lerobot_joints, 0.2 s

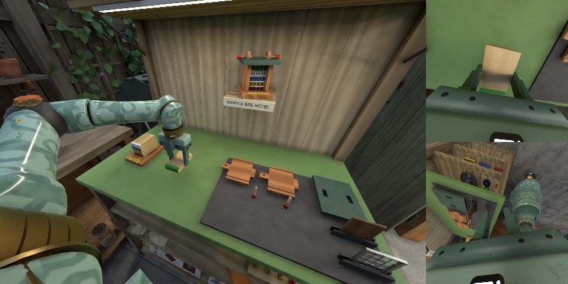R joints 115 77 -99 87 -96 111 -155, 462 -423 1039, 1 47 -88, -76 -57 -31, 31. L joints 123 75 -117 109 -116 100 13, 440 400 958, 0 -2 -100, 19 -98 2, 59. Torso joints 286. Base. Head 34 34. Camera 160 49 1340, 68 46 -57, 56 -83 0
{"right_j1.pos": 115.2, "right_j2.pos": 77.5, "right_j3.pos": -98.7, "right_j4.pos": 87.2, "right_j5.pos": -95.5, "right_j6.pos": 110.8, "right_j7.pos": -155.2, "right_grip.pos": 28, "left_j1.pos": 122.8, "left_j2.pos": 74.5, "left_j3.pos": -117.0, "left_j4.pos": 109.4, "left_j5.pos": -115.9, "left_j6.pos": 100.2, "left_j7.pos": 13.0, "left_grip.pos": 54, "t1.pos": 286.4, "forward.pos": 0.0, "left.pos": 0.0, "turn_left.pos": 0.0, "pan.pos": 33.8, "tilt.pos": 34.5}

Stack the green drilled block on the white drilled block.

{"right_j1.pos": 115.2, "right_j2.pos": 77.5, "right_j3.pos": -98.7, "right_j4.pos": 87.2, "right_j5.pos": -95.6, "right_j6.pos": 110.9, "right_j7.pos": -155.1, "right_grip.pos": 28, "left_j1.pos": 125.1, "left_j2.pos": 78.0, "left_j3.pos": -117.5, "left_j4.pos": 101.0, "left_j5.pos": -118.1, "left_j6.pos": 104.7, "left_j7.pos": -0.7, "left_grip.pos": 45, "t1.pos": 286.4, "forward.pos": 0.2, "left.pos": -0.2, "turn_left.pos": 0.0, "pan.pos": 33.7, "tilt.pos": 34.5}
